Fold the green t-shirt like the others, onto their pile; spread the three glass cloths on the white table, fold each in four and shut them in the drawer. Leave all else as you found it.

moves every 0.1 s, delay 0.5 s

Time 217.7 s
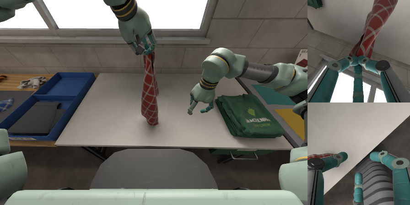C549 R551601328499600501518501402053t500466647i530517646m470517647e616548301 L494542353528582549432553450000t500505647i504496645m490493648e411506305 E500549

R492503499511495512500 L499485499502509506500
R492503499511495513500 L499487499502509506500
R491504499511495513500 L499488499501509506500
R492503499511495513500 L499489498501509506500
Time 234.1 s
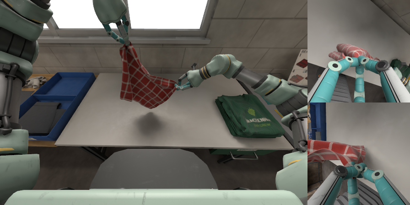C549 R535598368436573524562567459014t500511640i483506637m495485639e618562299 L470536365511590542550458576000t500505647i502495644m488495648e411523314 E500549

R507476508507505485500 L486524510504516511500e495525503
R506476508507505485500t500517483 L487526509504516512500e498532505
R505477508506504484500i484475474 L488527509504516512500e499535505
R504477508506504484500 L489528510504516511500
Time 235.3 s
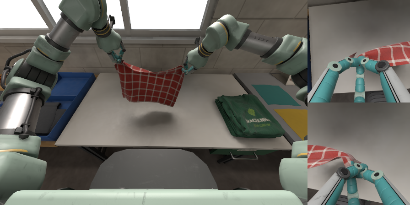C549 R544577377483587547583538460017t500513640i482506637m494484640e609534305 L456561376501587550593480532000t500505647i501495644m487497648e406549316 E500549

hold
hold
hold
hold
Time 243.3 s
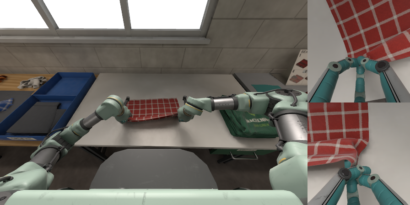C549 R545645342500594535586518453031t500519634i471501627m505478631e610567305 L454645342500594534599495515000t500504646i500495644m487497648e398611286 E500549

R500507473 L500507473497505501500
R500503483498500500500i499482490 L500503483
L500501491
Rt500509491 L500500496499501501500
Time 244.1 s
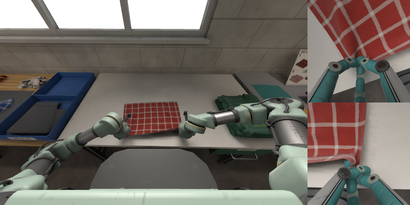C548 R545654321500596527587514452031t500518635i471501627m506478631e611574303 L454654321500596527600500501000t500504646i500494644m487497648e394615275 E500549

hold
hold
hold
R501499499t500504495i500487493m517504488 Lt500472478i473520470m541519462
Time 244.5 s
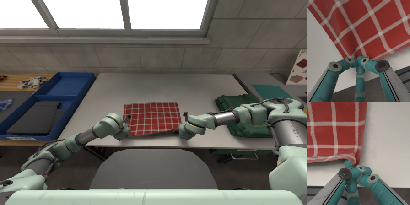C549 R545655320500597526587513452032t500520634i471501627m506478631e611574302 L454655320499597526600501500000t500504646i500494644m487497648e394615275 E500549

Rt500487505i518495508m502512502 Lt500492491i491509489m523508483
Rt500463512i541509518m479526513 Lt500517499i515495501m497494496
R500499498t500455514i553515520m470532515 Lt500524500i525489503m488488498
Rt500454512i549514519m468539515 Lt500527503i529488505m485485500
Rt500461505i537511512m476536506 L500499499t500515502i518492503m487490502
Rt500468504i488488495m518500495 Lt500504501i506498501m495497501
Rt500477504i465477479m542480479
Rt500469499i507503501m502500500
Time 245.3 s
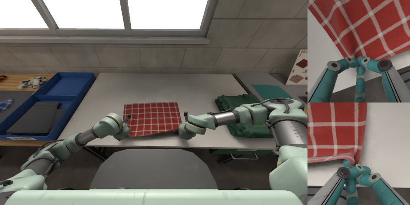C549 R545655320500597526587513452027t500514634i475502628m501476632e612574302 L454655320500597526600500500001t500507644i502495642m486497646e394615275 E500549

Rt500486497
Rt500498497
Rt500511499
Rt500515499
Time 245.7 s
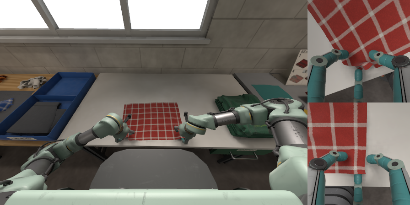C549 R545655320500597526587513452047t500461648i519513646m472515647e612574302 L454655320500597526600500500047t500532647i527484647m473484646e394615275 E500549

Rt500513500
Rt500512500i501500500
Rt500512500
Rt500512500
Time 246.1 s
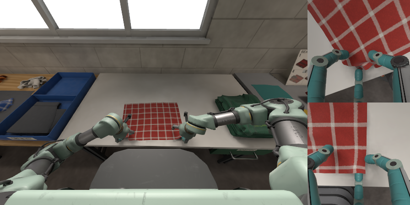C549 R545655320500597526587513452060t500438647i522513646m477513646e612574302 L454655320500597526600500500045t500530647i527485647m473485647e394615275 E500549

Rt500508499i496498499m504497499
Rt500516495i477487490m522487490
Rt500503500i501500500m499500500
Rt500501501
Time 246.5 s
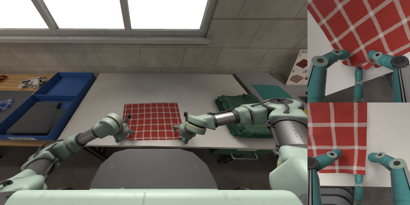C549 R545655320500597526587513452054t500455647i526515647m474515647e612574302 L454655320500597526600500500045t500530647i527485647m474485647e394615275 E500549

hold
hold
hold
hold
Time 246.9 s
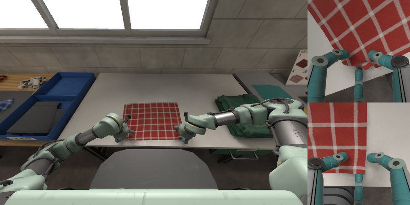C549 R545655320500597526587513452036t500469645i520512645m480512645e611574302 L454655320500597526600500500045t500530647i527485647m474485647e394615275 E500549

L499499498
R500498498
hold
hold
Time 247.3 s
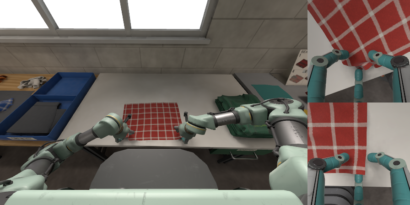C549 R545655320500597526587513452044t500470646i526514646m474515646e612574302 L454655320500597526600500500045t500530647i527485647m474485647e394615275 E500549

L500498499
R501499499
L499498499
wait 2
R500498498
hold
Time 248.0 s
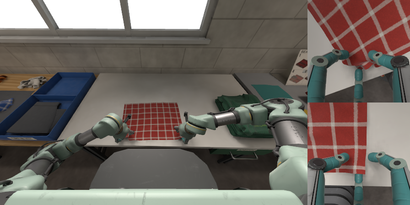C549 R545655320500597526587513452044t500470646i526515646m474515646e612574302 L454655320500597526600500500045t500530647i527485647m474485647e393615275 E500549

hold
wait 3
L499498498
hold
R500499498
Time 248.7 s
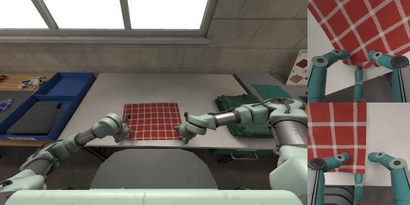C549 R546654320500597526587513452044t500470646i526515646m474515646e612574302 L454655320500597526600500500045t500530647i527485647m474485647e393615275 E500549

hold
R501499498
hold
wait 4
R500498499
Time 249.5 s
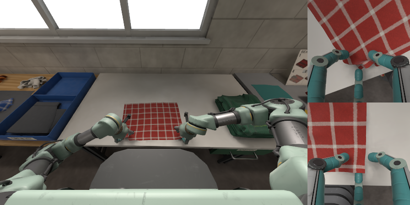C549 R546654320500597526587513452044t500470646i526515646m474515646e612574302 L454654319500597526600500500045t500530647i527485647m474485647e393615275 E500549

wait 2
R503498492497500500500 L496498493498498500500
R507498486494500500500 L492497488494495499500
R512496484490501500500 L486495486490491498500
R515493486488503500500 L483492488488488498500
R515487491489506500500 L483487493489484498500
R514482497490509501500 L486482497491481498500
R513475501492511501500 L487476500492479498500
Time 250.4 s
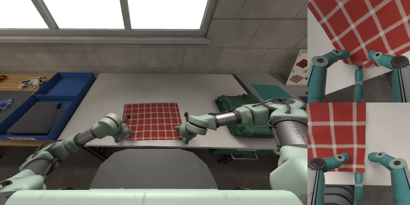C549 R546654319500597526587513452044t500470646i526515646m474515646e612574302 L453654319500597525600500501045t500530647i527485647m474485647e393615275 E500549

R513471503493512501500 L488471502493479498500
R511467505493513501500 L489467503493479498500
R510467505493513501500 L491466503493479499500
R507471505495513501500 L493470504494478499500e494472517
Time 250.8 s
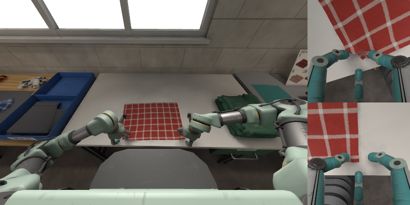C548 R550653315500599514585507448044t500470646i526515647m474515646e616571299 L449653315499599514599499512045t500530647i526485647m474485647e388609276 E500549

R505476505496513500500 L496476504496478499500
R503482505498513500500 L497482504498478499500
R502484506499513500500 L498485505499478500500
R502487507500513500500 L498487506500477500500
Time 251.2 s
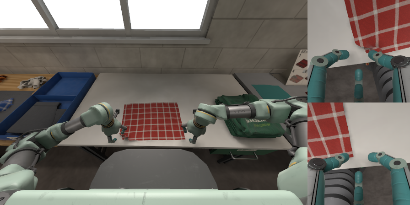C549 R555644315500600506578503437044t500470646i526515647m474515646e620566296 L445645315499600506594499535045t500530647i526485647m474485647e383600282 E500549

R501487509500513500500 L499487508500477500500
R501488510500514500500 L499487510500477500500
R501487512500513500500 L499487511500478500500
R501487513500513500500 L499487513500478500500
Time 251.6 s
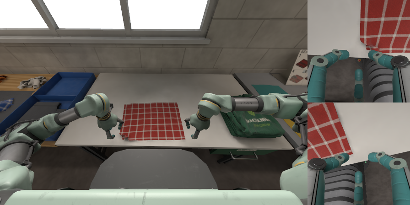C549 R556636317500600500568500426044t500470646i526515647m474515646e622561296 L443636317500600500582500557045t500530647i526485647m474485647e381591286 E500549

R501488513500513500500 L499487514500478500500
R500488514500513500500 L499488515500477500500
R501488515500513500500 L499488516500477500500
R501488516500513500500 L499488516500477500500
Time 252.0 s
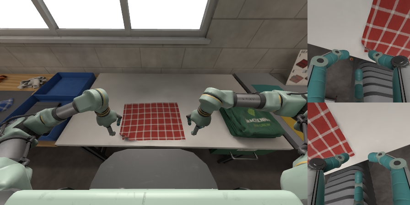C549 R557632320500600500556500417044t500470646i526515647m474515646e622560296 L442632319500600500565500576045t500530647i526485647m474485647e381586289 E500549

R501488517500513500500 L499487517500478500500
R500487518500513500500 L499487518500478500500e506492510
R500488518500513500500 L500488518500478500500
R500489515500512499500 L500490516501481500500
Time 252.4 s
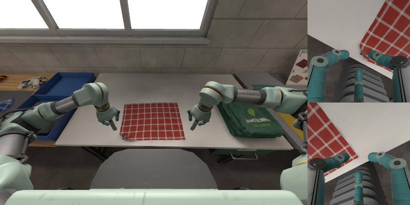C549 R557629324500600500543500410044t500470646i526515647m474515646e621559296 L442629324500600500544500590045t500530647i526485647m474485647e381582292 E500549

R500491512501509500500 L500492512501485500500
R500494507 L500494507501491500500
R500497503500503500500
hold
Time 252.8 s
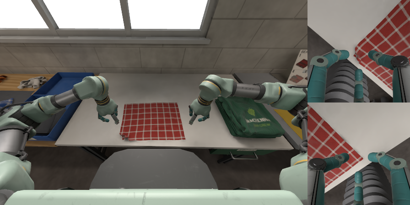C549 R558625331500600500527500404044t500470646i526515647m474515646e619557298 L442625331500600499517501599045t500530647i526485647m474485647e383577296 E500549

hold
hold
L502504496500498500500t500495500i496502500m504502500
L505509491500496500500t500494500i495503500
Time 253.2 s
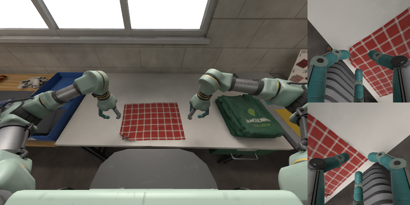C549 R558623335500600500518500402044t500470646i526515647m474515646e618556299 L442623334500600500501500600045t500530647i526485647m474485647e383575297 E500549

L509518485500493500500i495503500m505503500
L512524480500490500500t500496498i495503498m505503498
L514528478500488500500t500487495i485509493m516509493
L515530476500487500500t500499500i499500500m501500500
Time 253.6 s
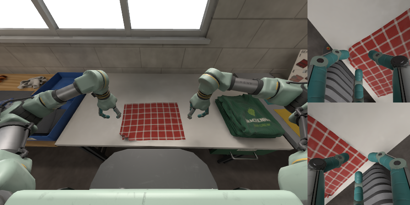C549 R558622335500600500517500401044t500470646i526515647m474515646e618556300 L442622335500600500500500600045t500530647i526485647m474485647e383575297 E500549

L515531477500486500500t500503502i503498502
L514532478500485500500
L513532480500485500500
L511533483500486500500
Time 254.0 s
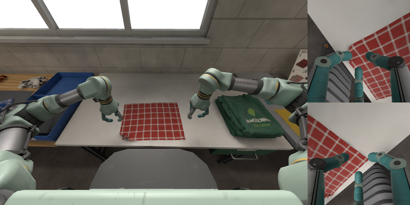C549 R558622335500600500517500402044t500470646i526515647m474515646e618556300 L445629331500600500492500600030t500523646i520489646m480488646e384578297 E500549

L510535485500490500500
L508536488e509530489
L506532491
L504526493
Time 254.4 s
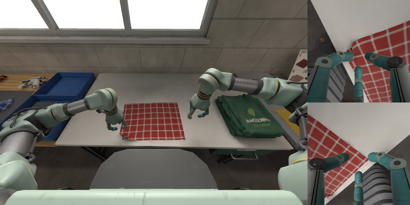C549 R558622335500600500517500402044t500470646i526515647m474515646e618556300 L449639324500600500476500597030t500523647i520488646m480488646e385584295 E500549

L502518496
L501512497
L500508499
L500505499
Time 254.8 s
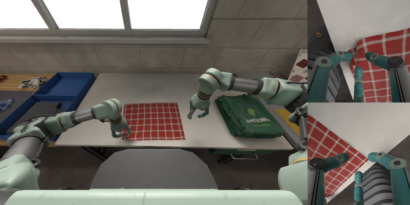C549 R558622335500600500517500402044t500470646i526515647m474515646e618556300 L452651319500600499466501594031t500524647i520488647m480488646e388592293 E500549

hold
L500501499
hold
hold
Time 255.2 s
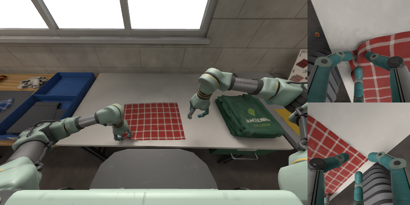C549 R558622335500600500517500402044t500470646i526515647m474515646e618556300 L453657318500600499466500594031t500524647i520488647m480488646e389598290 E500549

Lt500505500i504498500m495498501
L499501498t500515500i513493500m487493501
L498501497t500523499i520489500m480489500
Lt500522498i520489499m479489499
L498500496t500513499i516491499m482491499
L498500496t500499500i510494499m488494499
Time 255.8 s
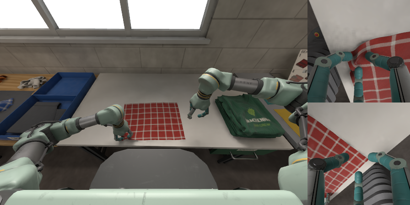C549 R558622335500600500517500402044t500470646i526515647m474515646e618556300 L453658318500600500466500594031t500523647i520488646m480488646e389599290 E500549

Lt500494501i503498500m493496500
L498500497t500489500i485508499m514508499
L498500497t500477495i466520491m535520491
L498500497t500466487i453527478m549528477
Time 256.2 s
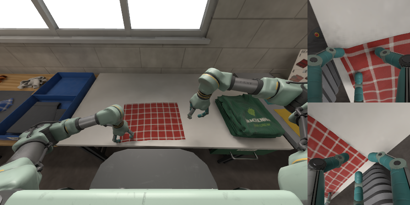C549 R557622335500600500517500402044t500470646i526515647m474515646e618556300 L453658318500600500466500594072t500547645i538478646m463479646e389599289 E500549

L498499497t500470488i463521480m538521479
L499498497t500514506i518489509m482489509
Lt500532511i532478514m467477514
Lt500533509i536476512m464475512
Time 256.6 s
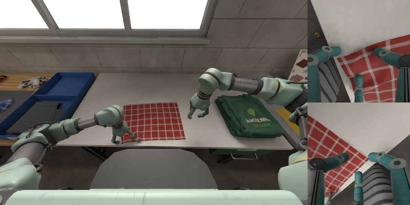C549 R557622335500600500517500402044t500470646i526515647m474515646e618556300 L452658317500600500466500594055t500536645i530483644m469483644e388599288 E500549

Lt500515502i516490503m484490503
Lt500507500i504498499
Lt500503499i497502499
Li497502499
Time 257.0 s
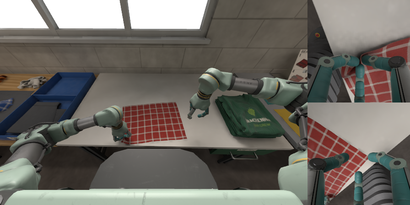C549 R558622335500600500517500402044t500470646i526515647m474515646e618556300 L452658317500600500466500594021t500523643i515493641m485493640e388599288 E500549

L499501499t500499500
Lt500497500m501500500
R499498497501502500500 L499499499m501501500
R496499494501505500500 L499496499t500498500
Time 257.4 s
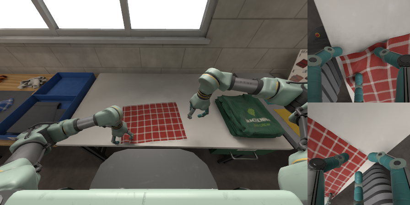C549 R558622335500600500517500401044t500470646i526515647m474515646e618556300 L452658317500600500466500594072t500544647i538478647m462478647e388599288 E500549

R491500490500510500500 L499491499t500498500m502501500
R484502486500515500500 L500485500
R478504483500520500500 L500481501m501501500
R473506481500522500500 L500479502
R469508481500523500500 L500479501
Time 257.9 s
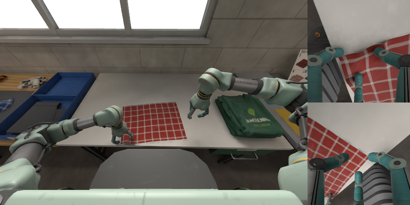C549 R557622335500600500517500401044t500470646i526515647m474515646e618556300 L452658317500600500466501594069t500543646i536479646m462478647e388599288 E500549

R466509481500522500500 L500478502
R463510482500522500500 L503478507501502500500
R460512483500522500500 L508478517503504500500
R458513484500522500500e465519521 L514479528504506500500
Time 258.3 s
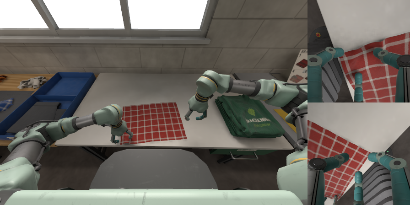C549 R553623332500600500503500400044t500470646i526515647m474515646e617558301 L452654317500600500466500594067t500541646i536479646m464479647e387596289 E500549

R458513486500520500500 L520480537505506500500
R459513488500518500500 L524482543505506500500e530497526
R461513489500516501500 L526483546505505501500e534498527
R463513490500515501500 L527485547504505501500
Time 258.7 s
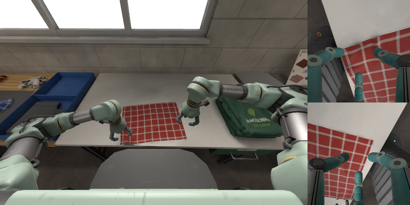C549 R543626326500600500477500403044t500470646i526515647m474515646e610564306 L452648318500600500466500594067t500541646i536479646m464479647e387592292 E500549

R465512490500514501500 L528486547504505500500
R467512490500514500500 L528487548504505500500
R468512491500515500500 L528489548505505500500
R469513491500515500500 L528491548505505500500
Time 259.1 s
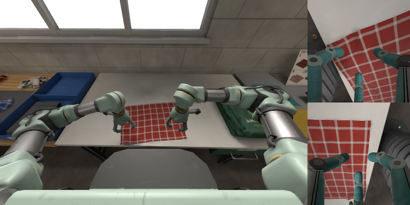C549 R530631321501600500456500410044t500470646i526515647m474515646e599570312 L458642329500600505472496596067t500541646i536479646m464479647e393589299 E500549

R471513490500514500500 L529495547505505501500
R472513490501513500500 L529498547505505501500
R473513490501512500500 L530502547506506501500
R475513490500511500500e475511502 L530507546506506501500
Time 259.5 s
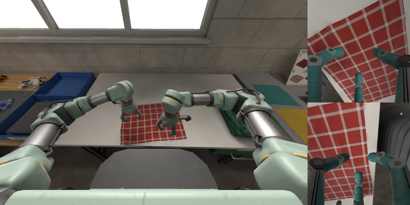C549 R518635318500600499442500419044t500470646i526515647m474515646e588576316 L466638344500600508478492597067t500541646i536479646m464479647e404588308 E500549

R476513491500510500500e477506503 L530512545506506502500
R479513491500510501500e479500504 L529517544506506502500
R482513492500510500500e482501503 L528521542506506502500
R486511493500509500500 L525522537506506501500
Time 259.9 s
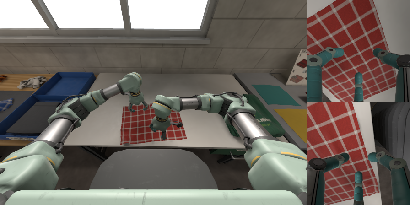C549 R508640316500600500429500429044t500470646i526515647m474515646e578582317 L475636361500599513483487598067t500541646i536479646m464479647e418587314 E500549

R490508494500508500500 L521520529505505501500
R494505496 L514515520
R497502497
L502503503502501500500
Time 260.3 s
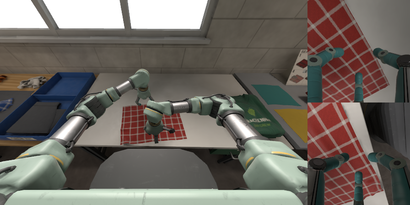C549 R500645313500600500420500440044t500470646i526515647m474515646e568585318 L486640378499598519491481598067t500541646i536479646m464479647e439588318 E500549

hold
hold
hold
L500499498
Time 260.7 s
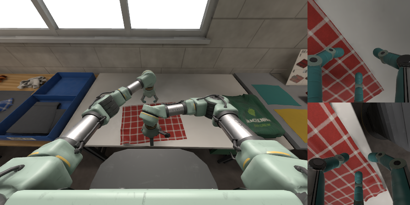C549 R496648311501600499416500446044t500470646i526515647m474515646e565586318 L492646387499597522496478597067t500541646i536479646m464479647e449587318 E500549

hold
hold
R500499499
hold
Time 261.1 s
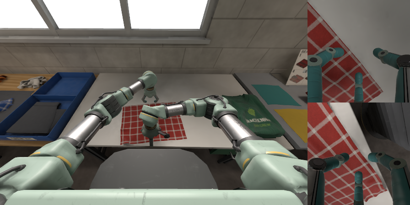C549 R496648311500600499416500446044t500470646i526515647m474515646e565587318 L493648388499597524497476597067t500541646i536479646m464479647e450587318 E500549

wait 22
R501501498 L499500498500499500500t500492500i493504500m508504500
R502503498499500500500 L499502498t500497500i496502500m504502499
R503506497498499500500 L498506497500498500500t500486496i482511494m519511494
R504508496496498500500 L498508496500498500500t500496500i496503500m504503500
R504509495496497500500 L497510495500497500500t500497501i498502501m502501501
R504510495495497500500 L496510495500497500500t500502502i501499502m499499502
R505510495495497500500 L496510495500497500500t500486496i482510493m518510493
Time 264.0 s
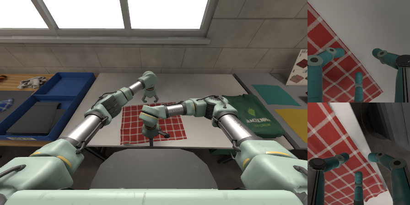C549 R496649311500600499416500446044t500470646i526515647m474515646e565587318 L493648388499597524496476597060t500537646i533481647m467481647e450587318 E500549

R505510496495497500500 L496509495500497500500t500498500i499500500m500500501
R504508497497497500500 L497508495500497500500t500491497i490506496m510506496
R503507497497498499500 L498507496t500506503i509495504m491495504
R502507497 L499506497t500505502m493496502
